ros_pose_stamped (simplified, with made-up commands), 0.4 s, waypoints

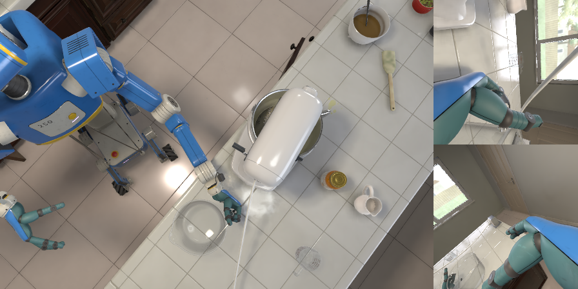R 477 -113 327, 49 77 -40, 77 -60 -21, 96, tips 15 -12 123, 21 106 124, 4 106 125. L 794 297 105, 81 -49 32, -57 -54 62, 23, tips 49 1 121, 17 -34 67, 5 -42 76. Base. Camera 665 318 1229, -13 9 -99, 57 82 0
right_pose: {position: {x: 0.4767, y: -0.1126, z: 0.3272}, orientation: {x: -0.774, y: -0.316, z: -0.448, w: 0.317}}
right_gripper: {position: 0.0960}
right_thumb: {thumb_x: 0.0150, thumb_y: -0.0120, thumb_z: 0.1231}
right_index: {index_x: 0.0212, index_y: 0.1056, index_z: 0.1242}
right_middle: {middle_x: 0.0040, middle_y: 0.1063, middle_z: 0.1253}
left_pose: {position: {x: 0.7940, y: 0.2973, z: 0.1048}, orientation: {x: 0.582, y: 0.050, z: 0.656, w: 0.478}}
left_gripper: {position: 0.0234}
left_thumb: {thumb_x: 0.0488, thumb_y: 0.0005, thumb_z: 0.1212}
left_index: {index_x: 0.0170, index_y: -0.0336, index_z: 0.0672}
left_middle: {middle_x: 0.0050, middle_y: -0.0422, middle_z: 0.0755}
base: {forward: 0.0000, left: 0.0000, turn_left: 0.000}

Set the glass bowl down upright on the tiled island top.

right_pose: {position: {x: 0.4757, y: -0.1130, z: 0.3278}, orientation: {x: -0.774, y: -0.316, z: -0.449, w: 0.317}}
left_pose: {position: {x: 0.7937, y: 0.2971, z: 0.1061}, orientation: {x: 0.582, y: 0.040, z: 0.661, w: 0.472}}
left_gripper: {position: 0.0305}
left_thumb: {thumb_x: 0.0787, thumb_y: 0.0016, thumb_z: 0.1071}
left_index: {index_x: 0.0221, index_y: -0.0381, index_z: 0.0841}
left_middle: {middle_x: 0.0047, middle_y: -0.0501, middle_z: 0.0934}
base: {forward: 0.0001, left: 0.0001, turn_left: 0.000}
